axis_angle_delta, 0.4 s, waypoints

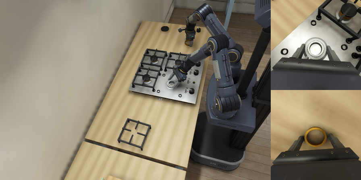R 401 -526 834, 0 0 -100, 50 -87 0, 88. L 433 -6 889, 49 36 -80, 59 -81 0, 71. Base. Camera 220 990 2180, 28 -54 -80, -94 -32 -12

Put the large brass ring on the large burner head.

right position: 0.0 0.0 0.0; gripper: 5.6
left position: 0.0 0.0 -0.1; rotation: -0.91 -0.42 -0.01 0.2; gripper: 8.8
base: 0.0 0.0 0.0
